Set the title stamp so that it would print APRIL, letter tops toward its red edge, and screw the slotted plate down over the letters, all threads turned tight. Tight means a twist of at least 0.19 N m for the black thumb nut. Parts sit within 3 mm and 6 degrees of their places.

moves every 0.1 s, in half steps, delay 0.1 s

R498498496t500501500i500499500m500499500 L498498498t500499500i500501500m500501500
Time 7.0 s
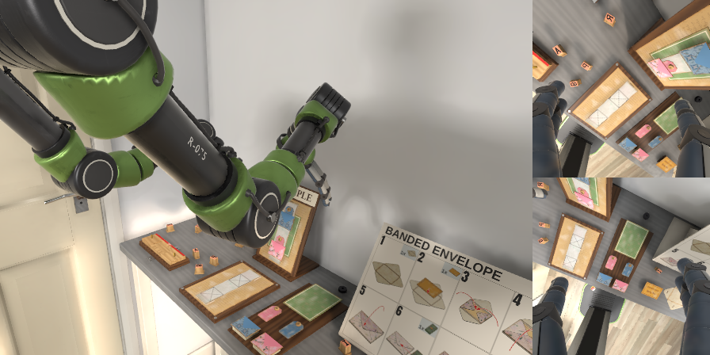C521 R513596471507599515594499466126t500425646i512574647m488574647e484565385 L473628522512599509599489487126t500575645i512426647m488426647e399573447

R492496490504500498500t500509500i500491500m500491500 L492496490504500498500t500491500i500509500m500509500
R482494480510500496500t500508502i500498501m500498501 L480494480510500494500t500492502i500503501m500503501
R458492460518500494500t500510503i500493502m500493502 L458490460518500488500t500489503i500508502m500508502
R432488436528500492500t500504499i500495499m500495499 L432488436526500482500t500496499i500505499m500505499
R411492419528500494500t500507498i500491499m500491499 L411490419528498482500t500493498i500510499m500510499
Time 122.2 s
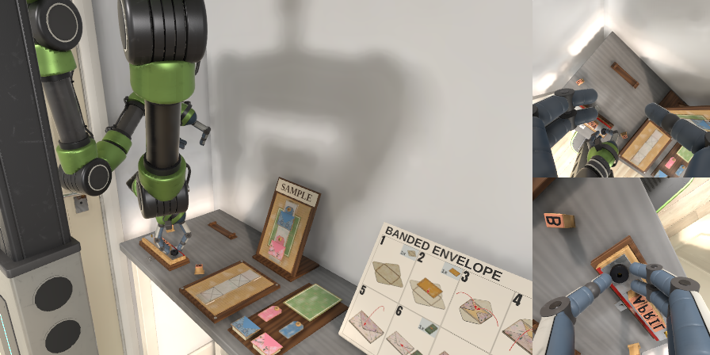C521 R422667530500600498409499459021t500480645i512518647m488518646e440589448 L435598576520594528596486477051t500534631i512467633m488467633e376595499

R502498498504374500500t500502500i500497500m500498500
R502498498504408500500t500504500i500495500m500496500
R500498500504448502500t500503501m500497501
R498502500502480502500t500504500i500495500m500496500
R498504498t500504500i500495500m500496500
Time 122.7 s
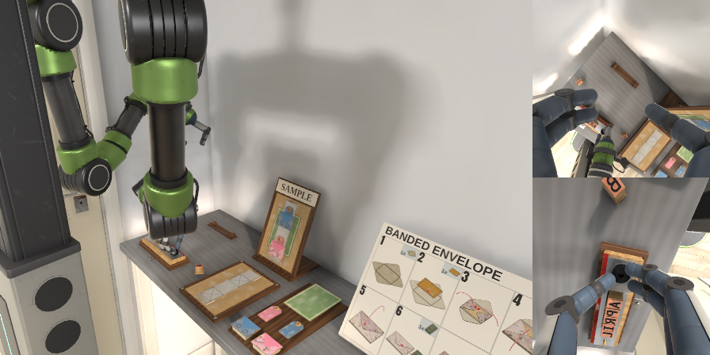C521 R422667531500600499450500414010t500485645i512513647m488514647e445592438 L435597576520594528596486477051t500534631i512467633m488467633e376595499

Rt500505500i500499500m500495500
Ri500500499m500496500
Rt500505500i500500499m500495500
R500504496t500505500m500500499
R500504496500500500500t500506500m500500499
R500504496500508500500t500505498i500496499m500495498
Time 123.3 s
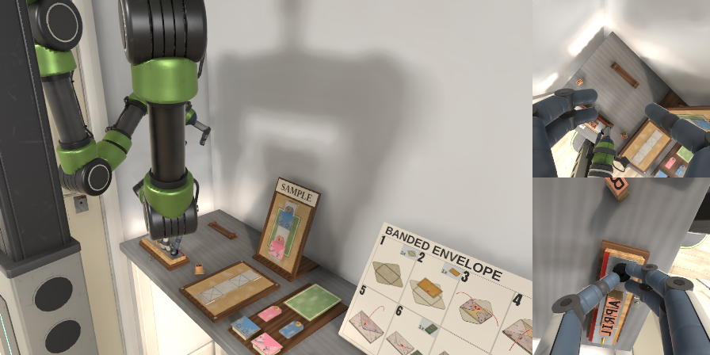C521 R422667531500600500450500413006t500490646i512514647m488512647e445592437 L435598576520594528596486477051t500534631i512467633m488467633e376595499

R500506494500546500500t500514493i500488496m500486495
R500506494498588502500t500522487i500481492m500479491
R500506494500620500500t500526484i500479490m500477489
R500506496500632500500
R498504496500636498500
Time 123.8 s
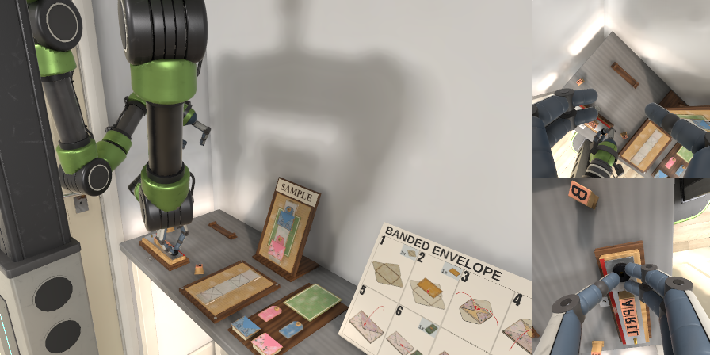C521 R422667531500600500409500458005t500489646i512513647m488510647e440589447 L435598576520594528596486477051t500534631i512467633m488467633e376595499

R498504496498636500500
R498504496498636500500
R498504496498636500500
R498504496498636500500
R498504496498636500500
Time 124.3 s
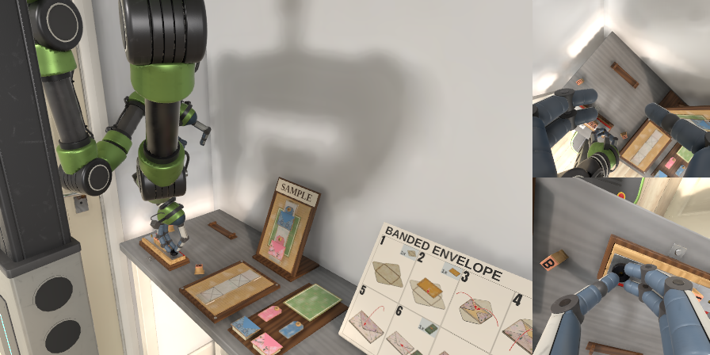C521 R423668531500600501417500556005t500489646i512513647m488510647e435579465 L435598576520594528596486477051t500534631i512467633m488467633e376595499

R498504496498636500500
R498504496498636500500
R496504498500636500500
R496504498500636502500
R496504498500636502500
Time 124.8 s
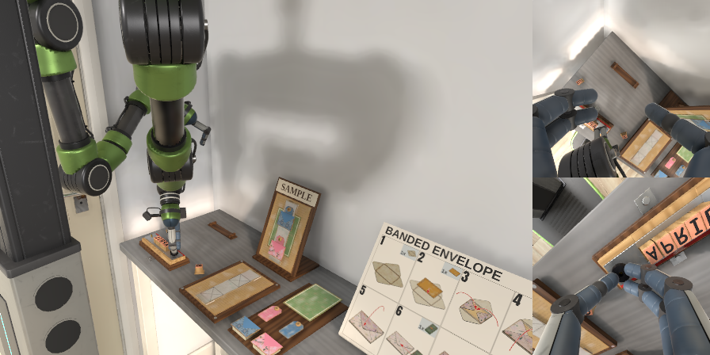C521 R423668530501600500505500600005t500489646i512512646m488509647e441576471 L435597576520594528596486477051t500534631i512467633m488467633e376595499

R496504500500636502500
R496504500502636502500
R496504500502636502500
R496504502502636502500
R496504502502638502500
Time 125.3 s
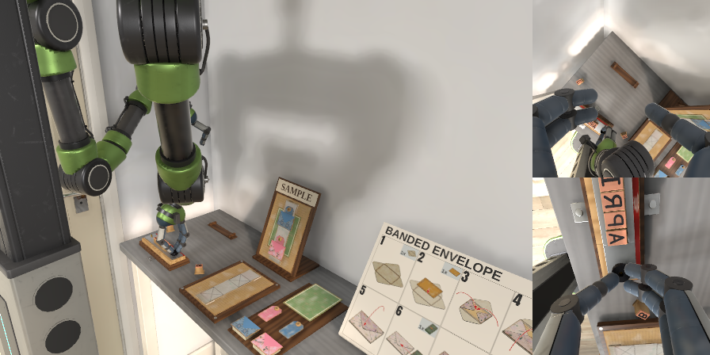C521 R423668530501600500588499548005t500489646i512513647m488510647e448586457 L435597576520594528596486477051t500534631i512467633m488467633e376595499

R498504502502638500500
R498504502502636500500
R498504502502636500500
R500504502502634502500
R500504500502628502500
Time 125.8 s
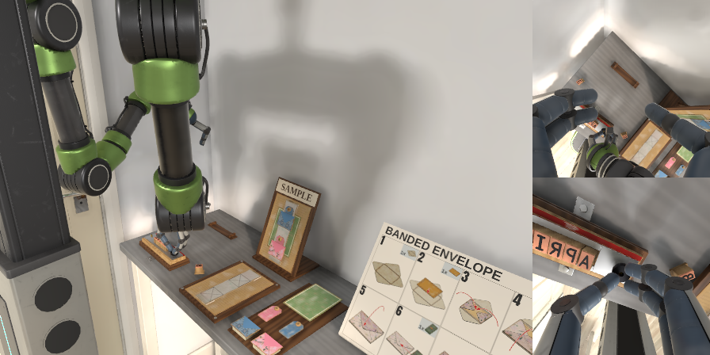C521 R422668530501600499587498450005t500489645i512513647m488510647e450592439 L434597576520594528596486477051t500534631i512467633m488467633e376595499

R500504500502618500500
R500502500504592500500t500524487i500482492m500481491
R500500500t500511494i500491496m500492495
R502500498502500500500t500497499i500502499m500504499
R502500498500448500500t500492500i500506500m500509500
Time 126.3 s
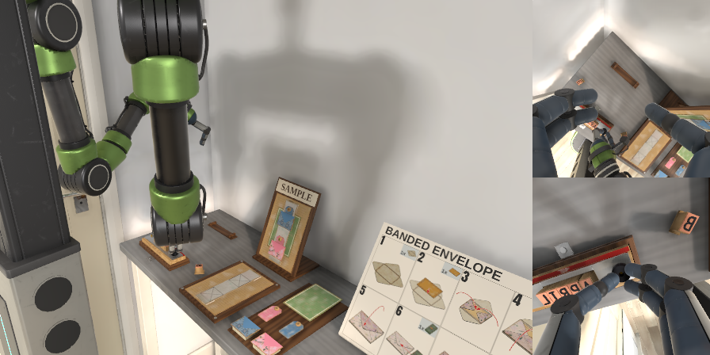C521 R422668530500600499547500412006t500488645i512513646m488510646e450594433 L435598576520594528596486477051t500534631i512467633m488467633e376595499

R502498500500412500500t500490500i500507500m500510500
R500498500502388502500t500490501i500505500
R498498500502374502500t500496500i500502500m500502500
R496496500502368502500t500500501
R498496500500366502500t500502500
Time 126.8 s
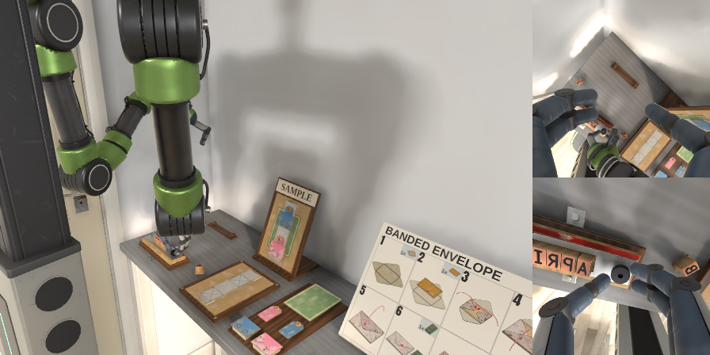C521 R423668530501600500596499473023t500479645i512519646m488519646e450592442 L435597576520594528596486477051t500534631i512467633m488467633e376595499

R498496500498366502500
R500498498498368502500t500501500
R500498498498368502500
R500498498498368500500
R500496498498366500500
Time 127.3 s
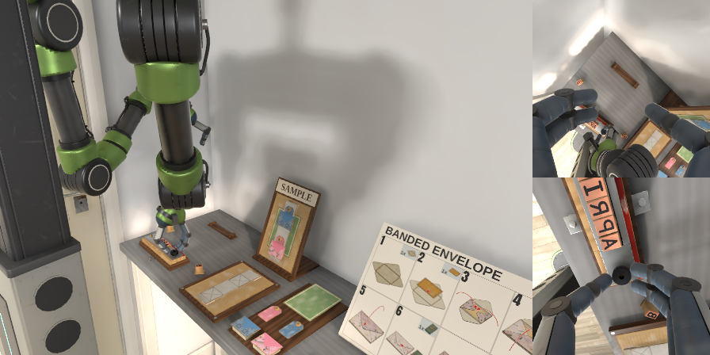C521 R422668531500600501574499568021t500480646i512519646m488519646e447584461 L435598576520594528596486477051t500534631i512467633m488467633e376595499

R500496496498366498500
R500496496498366498500
R500498496498368498500
R500498496498368498500
R502498496500368498500
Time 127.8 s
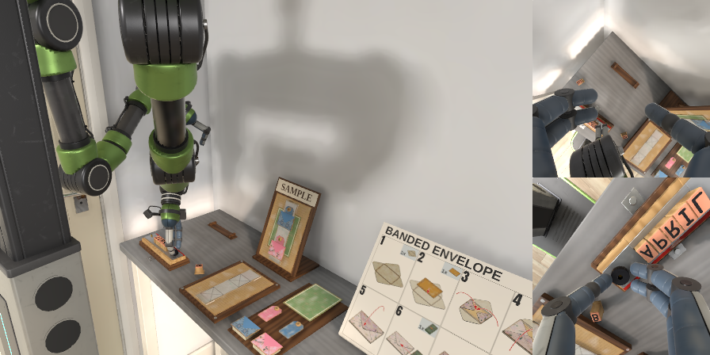C521 R422668531499600500482500598021t500480646i512519646m488519646e439575472 L435598576520594528596486477051t500534631i512467633m488467633e376595499

R500496496500366498500
R500498496500366498500
R500498496502366498500
R502500496502368498500
R502498496502368498500
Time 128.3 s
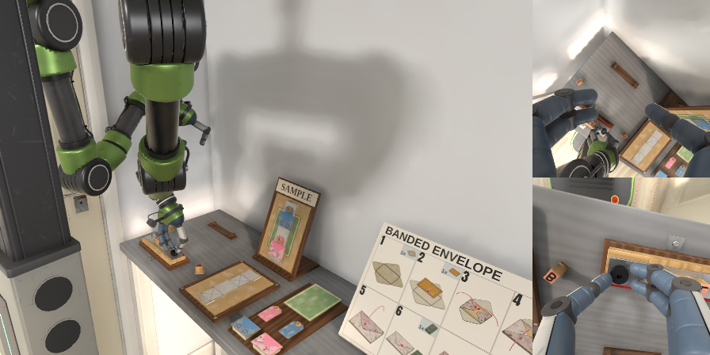C521 R422668531499600499407499536021t500480646i512519646m488519646e436582462 L435598576520594528596486477051t500534631i512467633m488467633e376595499

R500498498502366498500
R500498498502366500500
R500500498502366500500
R502498498502368500500t500505498i500497499m500497499
R502498498504376500500t500504500i500497500m500496500
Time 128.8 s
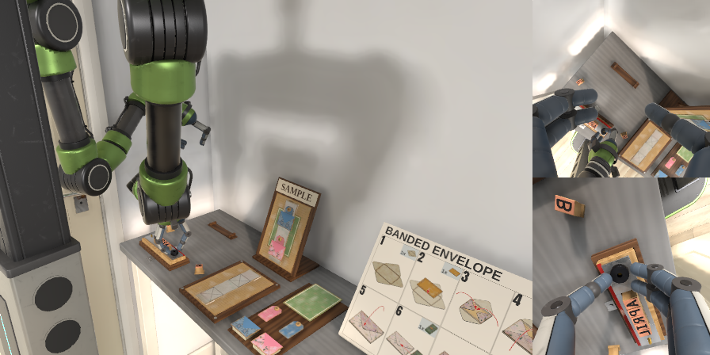C521 R422668530500600498420499440020t500481645i512519646m488518646e441590444 L435598576520594528596486477051t500534631i512467633m488467633e376595499

R502498498504412500500t500504500i500496500m500496500
R500500498504452502500t500503501i500497501m500496501
R498502498502482502500t500504500i500496500m500496500
R498504498502494502500t500505500i500496500m500495500
Rt500505500i500495500m500495500
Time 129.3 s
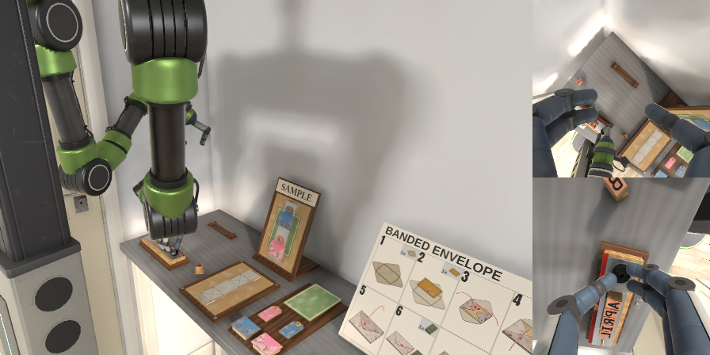C521 R422668531500600500450500413008t500487645i512513646m488512647e445592438 L435598576520594528596486477051t500534631i512467633m488467633e376595499

Rt500505500i500496500m500495500
Rt500505500i500501500m500500499
Rt500506499i500501499m500500499
Rt500506498i500494498m500494498
R500506496498512500500t500515492i500486495m500485495
R500506494498550500500t500523486i500479491m500478490
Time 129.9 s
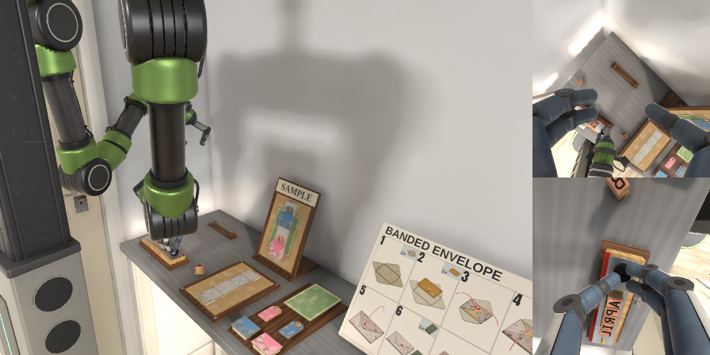C521 R422667531500600500450500413005t500490646i512514647m488512647e445592437 L435598576520594528596486477051t500534631i512467633m488467633e376595499

R500506494500592500500t500525485i500477490m500477489
R500506496500622500500
R500504496500634500500t500526485
R498504496500636498500
R498504496500636498500
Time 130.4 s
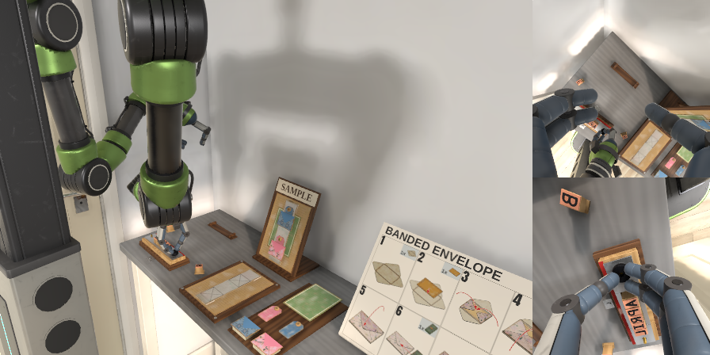C521 R422668531499600500405499470005t500489646i512512647m488510647e438587451 L435598576520594528596486477051t500534631i512467633m488467633e376595499

R498504496498636498500
R500504496498636500500
R498504496498636500500
R498504496500636500500
R498504496500636500500
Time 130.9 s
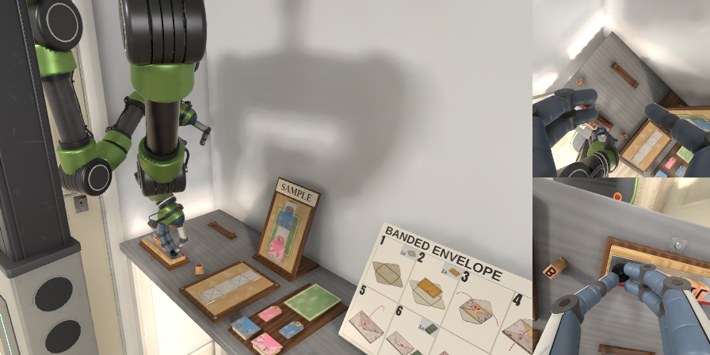C521 R422668531500600500425500566005t500488646i512512647m488510647e436577468 L435598576520594528596486477051t500534631i512467633m488467633e376595499

R498504496500636500500
R498504498500636502500
R498504498500636502500
R498504498500636502500
R496504498500636502500
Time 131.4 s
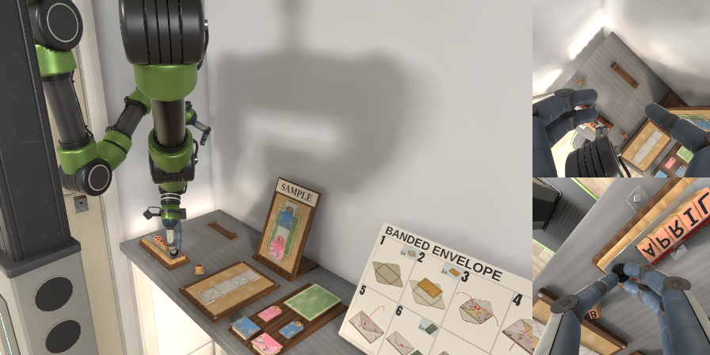C521 R423668530501600500517500599005t500488646i512512647m488510647e443578470 L435597576520594528596486477051t500534631i512467633m488467633e376595499

R496504500500636500500
R496504500500636500500
R496504500502636500500
R498504500502638502500
R498504500502638502500
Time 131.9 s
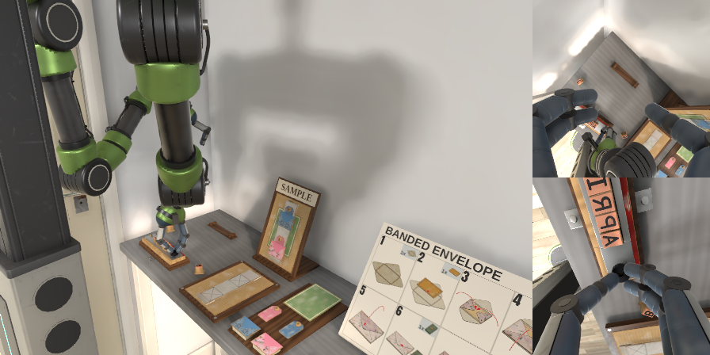C521 R423668530501600500593499537005t500489646i512512647m488510647e449588453 L435597576520594528596486477051t500534631i512467633m488467633e376595499

R498504502502636502500
R498504500502636500500 L500500500
R498504500502634500500
R498504500502626500500
R500504500502618500500
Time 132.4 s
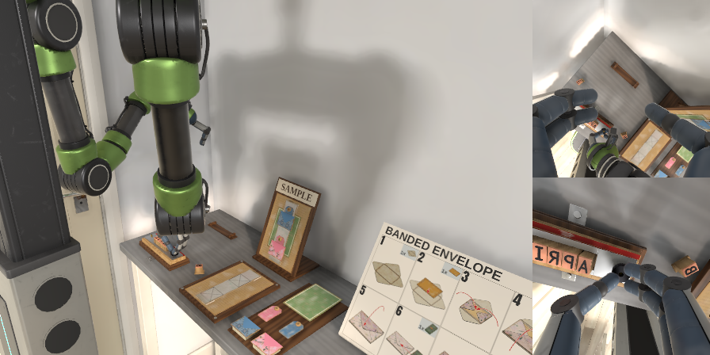C521 R422668530501600499580498440005t500489646i512512647m488510647e450593436 L435598576520594528596486477051t500534631i512467633m488467633e376595499

R500502500502588502500t500523487i500482491m500482490
R500500500t500510494i500492495m500493495
R500500498502494500500t500496499i500503499m500505499
R500500498502444500500t500492500i500506500m500508500
R500498498500408500500t500490501i500507500m500509500
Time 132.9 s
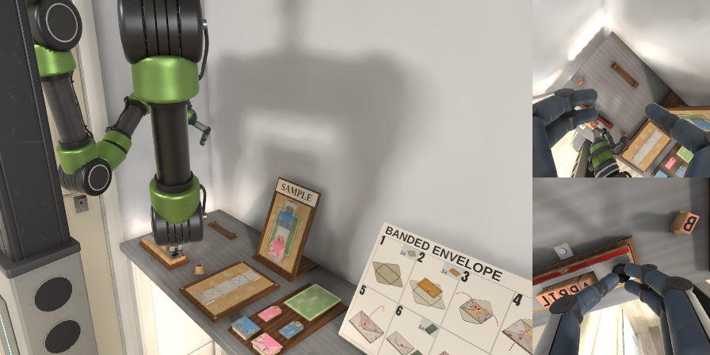C521 R422668530500600499551499414007t500488644i512513646m488511646e450594433 L435598576520594528596486477051t500534631i512467633m488467633e376595499

R500498498500386502500t500493501
R498496500500374502500t500498500i500502500m500502500
R498496500502368502500
R498496502500366502500
R500498500500366502500
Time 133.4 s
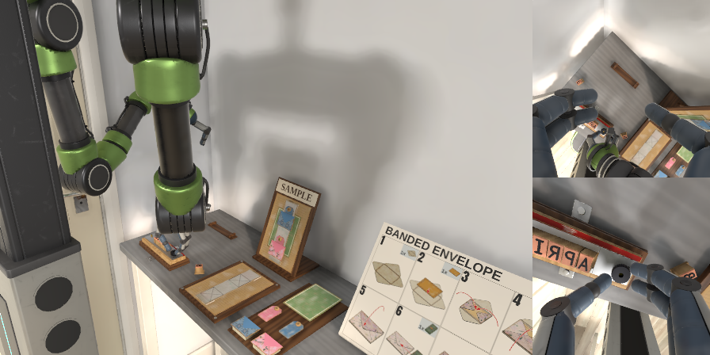C521 R422668530501600500599499485021t500480645i512519646m488519646e450590446 L435598576520594528596486477051t500534631i512467633m488467633e376595499

R500498500498366502500
R500498498498368502500
R500496498498368500500
R500496496498368500500
R500496496498366498500
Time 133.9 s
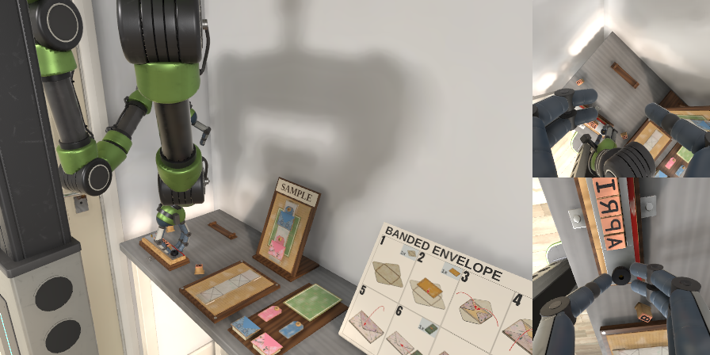C521 R422668531500600501565499576021t500480645i512519646m488519646e446581465 L435598576520594528596486477051t500534631i512467633m488467633e376595499

R500498496498366498500
R500498496498366498500
R500498496498368498500
R502496496500368498500
R500496496500366498500
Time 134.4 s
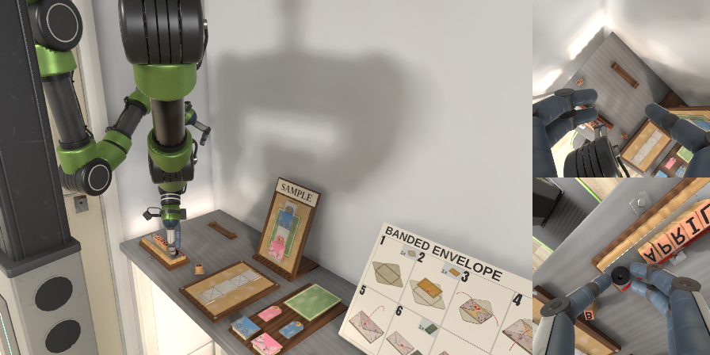C521 R422668531499600500470499595021t500480645i512519646m488519646e438576471 L435598576520594528596486477051t500534631i512467633m488467633e376595499

R500498496500366498500
R500498498502366498500
R502500496502368498500
R502500496502368498500
R500498496502366498500
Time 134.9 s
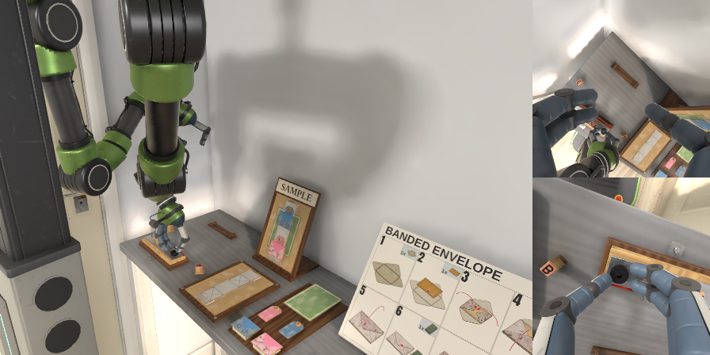C521 R422668531499600499403499525021t500480645i512519646m488519646e436584458 L435598576520594528596486477051t500534631i512467633m488467633e376595499

R500498498502366498500
R500498498504366500500
R502500498504368500500t500505499i500496499m500496499
R502498498504380500500t500504500i500496500m500496500
R502498498504416500500m500496500
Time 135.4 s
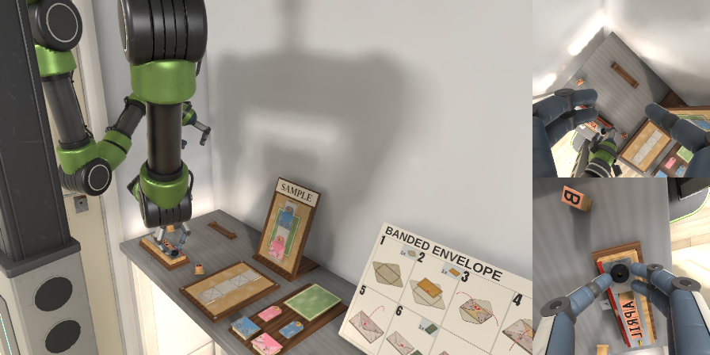C521 R422668530500600498428499431018t500482645i512517646m488517646e443591441 L435598576520594528596486477051t500534631i512467633m488467633e376595499

R500498498504454502500t500503501i500497501m500496501
R498502498t500503501i500496501m500496501
R498504498t500504500i500496500m500495500
Rt500505500i500495500m500494500
R500502498500500500500t500505500i500494500m500494500
